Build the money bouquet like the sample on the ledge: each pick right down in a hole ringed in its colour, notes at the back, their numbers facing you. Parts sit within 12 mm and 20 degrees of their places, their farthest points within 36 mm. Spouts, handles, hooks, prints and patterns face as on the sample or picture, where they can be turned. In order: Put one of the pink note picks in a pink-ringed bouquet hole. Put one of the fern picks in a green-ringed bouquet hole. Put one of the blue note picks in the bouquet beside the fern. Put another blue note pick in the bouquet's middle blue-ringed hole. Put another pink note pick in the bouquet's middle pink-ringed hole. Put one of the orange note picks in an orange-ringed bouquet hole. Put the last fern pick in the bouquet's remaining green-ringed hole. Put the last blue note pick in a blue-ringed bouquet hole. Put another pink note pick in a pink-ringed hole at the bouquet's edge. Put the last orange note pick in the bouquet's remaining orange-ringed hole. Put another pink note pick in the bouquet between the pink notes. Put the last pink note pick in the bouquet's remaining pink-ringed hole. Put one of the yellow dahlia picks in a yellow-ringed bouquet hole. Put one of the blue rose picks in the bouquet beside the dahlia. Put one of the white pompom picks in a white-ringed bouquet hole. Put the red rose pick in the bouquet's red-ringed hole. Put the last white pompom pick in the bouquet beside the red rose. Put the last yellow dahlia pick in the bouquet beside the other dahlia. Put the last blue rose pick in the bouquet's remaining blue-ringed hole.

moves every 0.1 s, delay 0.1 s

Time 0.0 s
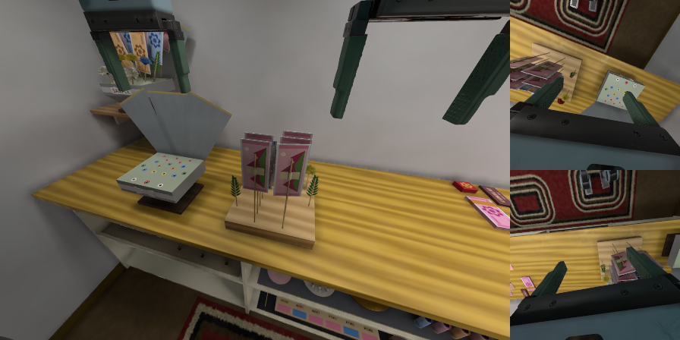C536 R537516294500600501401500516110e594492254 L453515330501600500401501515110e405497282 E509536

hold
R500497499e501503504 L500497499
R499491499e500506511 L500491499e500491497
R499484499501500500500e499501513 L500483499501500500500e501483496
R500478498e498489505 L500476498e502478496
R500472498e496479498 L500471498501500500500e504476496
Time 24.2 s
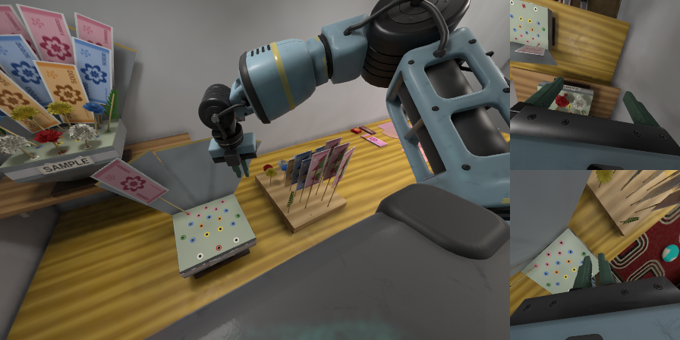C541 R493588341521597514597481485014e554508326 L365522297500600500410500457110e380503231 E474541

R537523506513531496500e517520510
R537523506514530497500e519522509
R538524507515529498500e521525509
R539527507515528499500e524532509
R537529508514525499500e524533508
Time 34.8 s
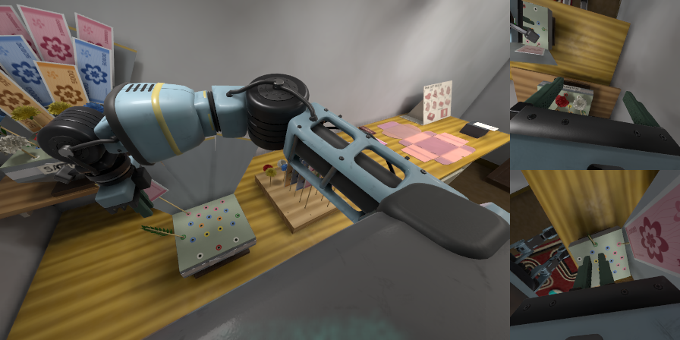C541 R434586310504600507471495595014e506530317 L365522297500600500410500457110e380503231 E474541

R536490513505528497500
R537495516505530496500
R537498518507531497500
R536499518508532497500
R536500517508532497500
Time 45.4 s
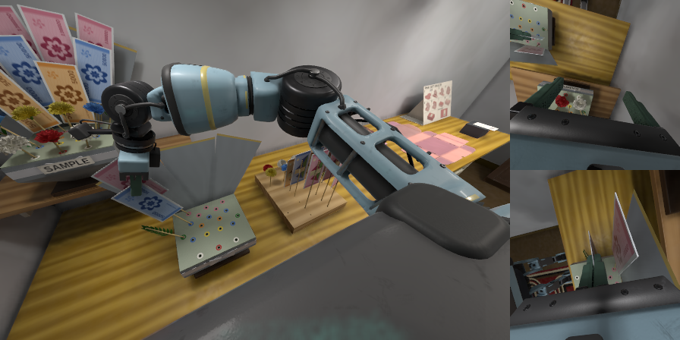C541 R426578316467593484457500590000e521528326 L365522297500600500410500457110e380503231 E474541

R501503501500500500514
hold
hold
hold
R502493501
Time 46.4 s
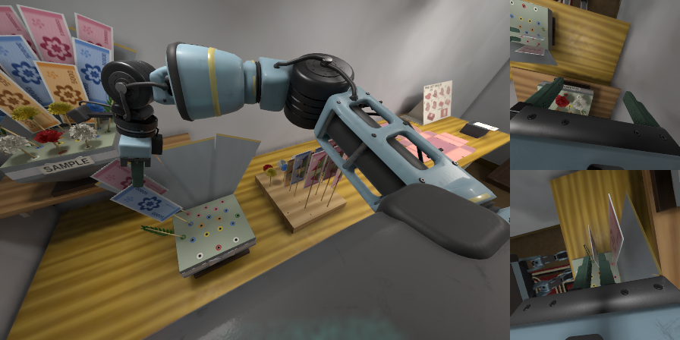C541 R431568319467593485460501592015e525522326 L365522297500600500410500457110e380503231 E474541

R523484512496513497500
R533487517494521495500
R540491520492527493500
R541496520492530492500
R541501520492532491500
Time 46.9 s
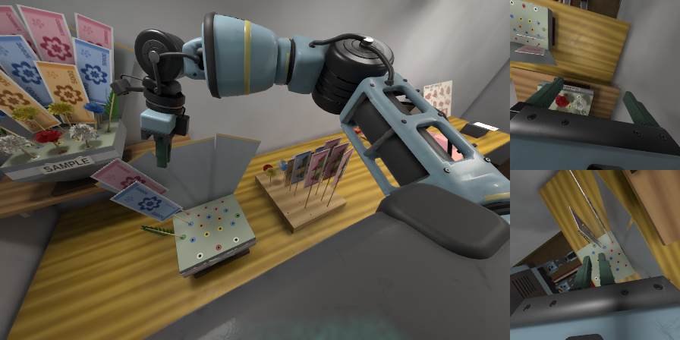C541 R447562327470595487495512599015e537518328 L365522297500600500410500457110e380503231 E474541

R540504520493533491500e532491501
R540506520493533492500e531492500
R540506520493532493500e530494499
R540506521494532493500
R539507520495533492500
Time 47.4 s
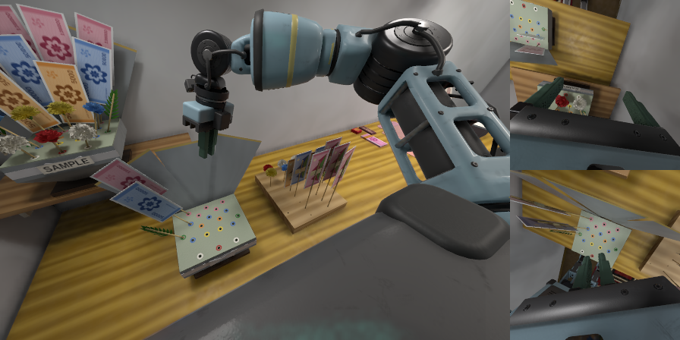C541 R471565339478597490560522577015e559513328 L365521297500600500410500457110e380503230 E474541

R539508520495533492500
R539507520495533493500
R539507520496533493500
R539507520497533493500
R539507520497533494500
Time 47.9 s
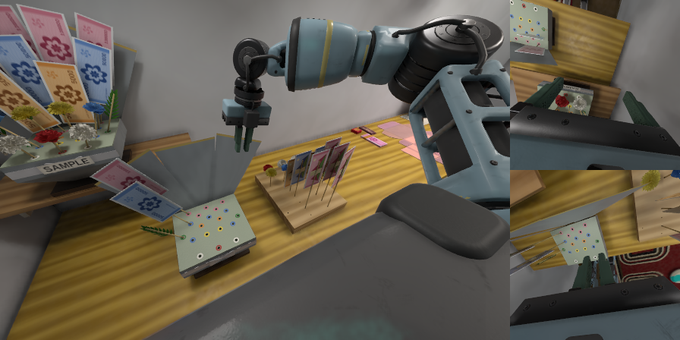C541 R493569350485599494596516523015e573513326 L365522297500600500410500457110e380503230 E474541

R540507520497534494500e522498493
R539507520498534494500e520497492
R539507520499534495500
R539508520499533495500e520507496
R540509521499533495500e521512497
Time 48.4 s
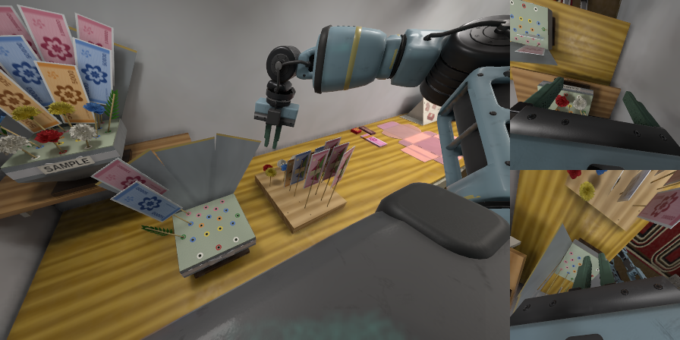C541 R514573361492600497591506459015e585514323 L365522297500600500410500457110e380503231 E474541

R541510521499533495500e520515498
R542511521500534495500e520516497
R541514520501531495500e517514497
R536516518501525496500e515516498
R529517515501518498500e512516499
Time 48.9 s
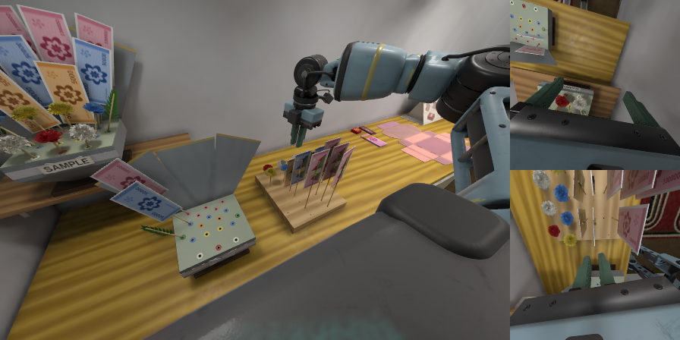C541 R537580372499600500553500415015e595523321 L365522297500600500410500457110e380503231 E474541

R520516511501510499500e509512499
R512510507501504499500
R505506502
R500500500500500500500
hold
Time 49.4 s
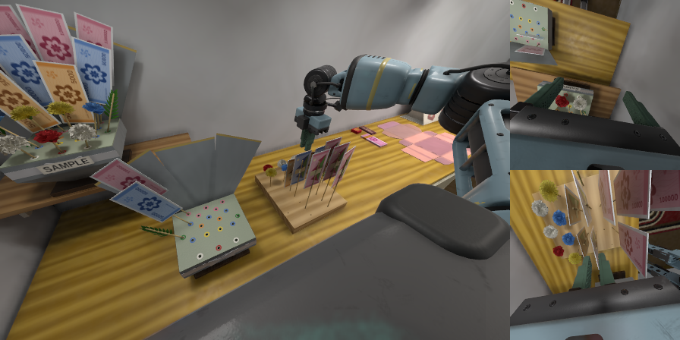C541 R543585375500600501545500410015e598526321 L365522297500600500410500457110e380503230 E474541

hold
R500506500
R500512500
R501518500
R501521500
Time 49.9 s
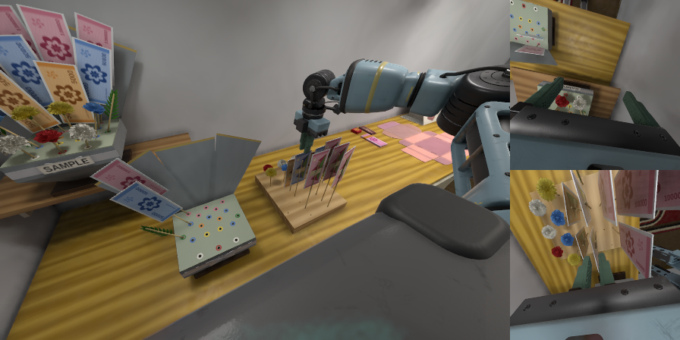C541 R543589375500600500545500411015e598527321 L365522297500600500410500457110e380503230 E474541

R500520499
R500516499
R500508500
hold
R500500500
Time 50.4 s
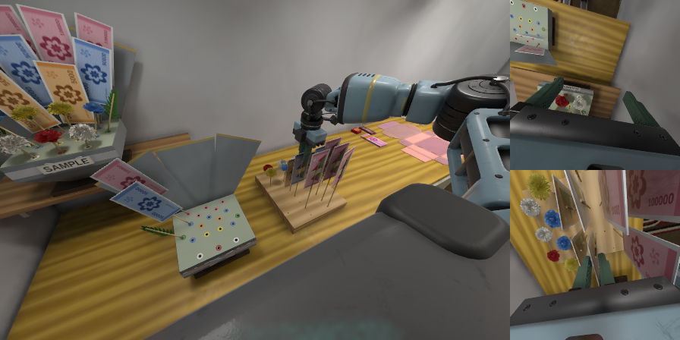C541 R543597375500600500545500411015e598530322 L365522297500600500410500457110e380503230 E474541

hold
R500500500500500500486
hold
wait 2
R500499500
R500497500
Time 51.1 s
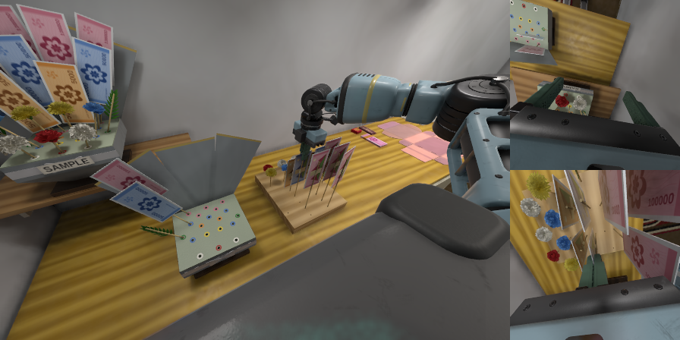C541 R543597375500600500545500410000e598530322 L365522297500600500410500457110e380503230 E474541

R500494500
R500490500
R500487500
R500483500
R500480500
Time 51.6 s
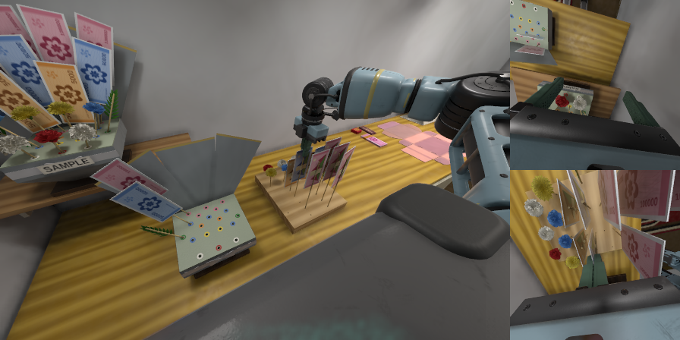C541 R543592375500600500545500411000e598529322 L365522297500600500410500457110e380503230 E474541

R499477499500499500500
R498475499500498500500e497488498
R493475496500492500500
R487477492500485500500
R480480488499478500500
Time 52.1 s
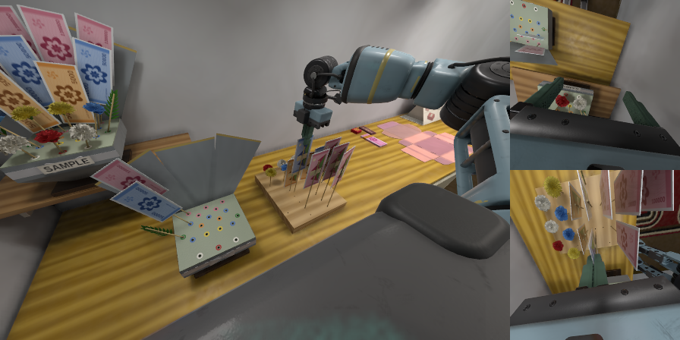C541 R540578373500600500555500417000e596523321 L365522297500600500410500457110e380503231 E474541

R474481485499472500500
R472485483500468500500
R472489483500467500500
R472490484500467500500
R471491485500467500500e483492505
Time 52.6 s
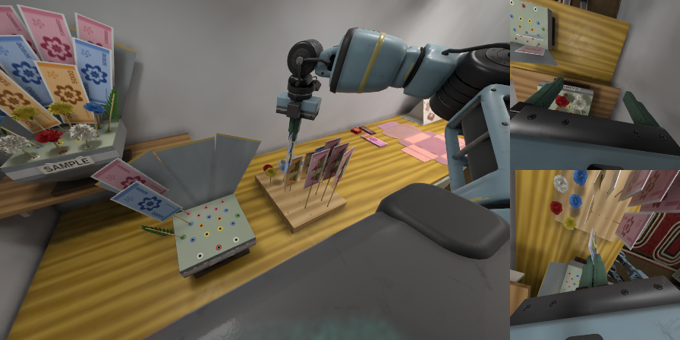C541 R527570365500600500590500456000e591520322 L365522297500600500410500457110e380503231 E474541

R470491485499467500500e481491505
R471491485499467500500e480492505
R471492486500468501500
R471492486500468501500
R472493486500467500500
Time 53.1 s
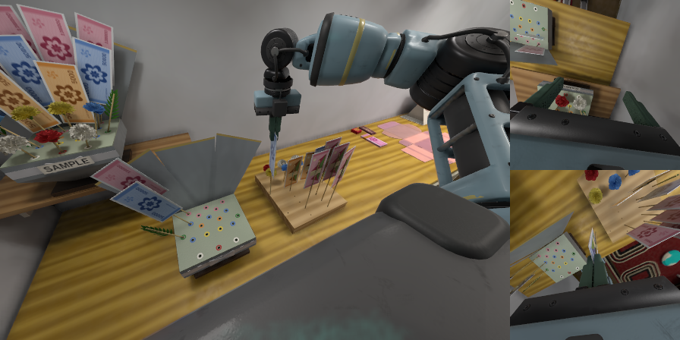C541 R509565356500600500597500524000e579516326 L365522297500600500410500457110e380503231 E474541

R471492486500467500500
R470492486500467501500
R471493486499468501500e476495503
R471493486499468500500
R471492486500467500500
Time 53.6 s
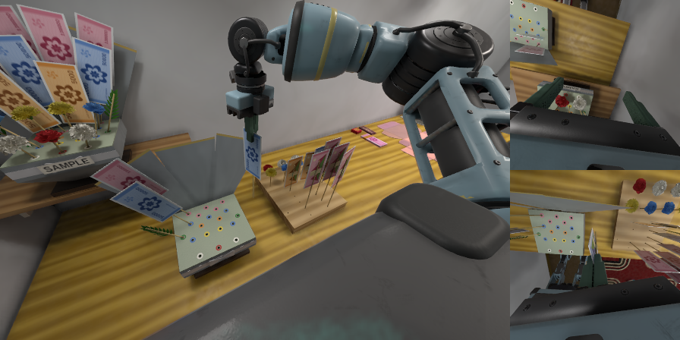C541 R494561349500600500569500572000e569514327 L365522297500600500410500457110e380503231 E474541

R470492485500467500500
R470492486500467501500
R470494486500467501500
R470494485500467500500
R468495484500467500500e470497497
